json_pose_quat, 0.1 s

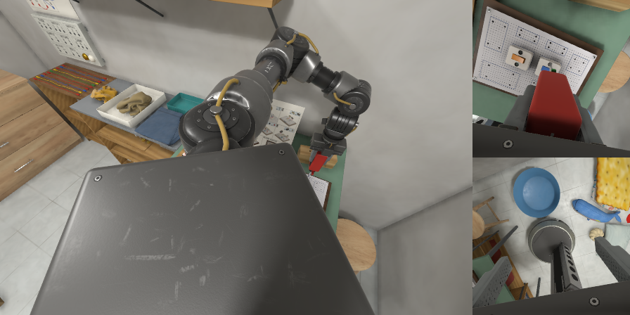R 310 -400 545, 0 0 -100, -64 -77 0, 110. L 469 450 237, 0 0 -100, 89 -46 0, 42. Base. Head 80 52. Camera 64 74 821, 11 60 -79, 98 -17 0
{"right": {"position": [0.310, -0.400, 0.545], "rotation": [0.000, 0.939, -0.343, -0.002], "gripper": 0.110}, "left": {"position": [0.469, 0.450, 0.237], "rotation": [0.001, 0.855, 0.518, 0.001], "gripper": 0.042}, "base": [0.000, 0.000, 0.000], "head": [1.395, 0.911]}

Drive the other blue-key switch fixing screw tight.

{"left": {"position": [0.467, 0.450, 0.227], "gripper": 0.032}}
